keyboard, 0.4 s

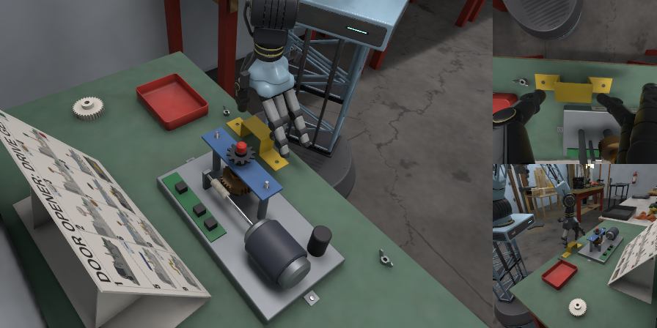R 71 595 666, 0 100 -1, 62 -1 -79, 94, tips 0 -66 177, 30 119 162, 0 51 178, -30 118 162. Camera 676, 5 75 66, 100 -7 0

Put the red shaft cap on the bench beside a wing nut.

> a5 r30 s19 q10 x28 thumb 0 13 0 middle 0 -12 -16
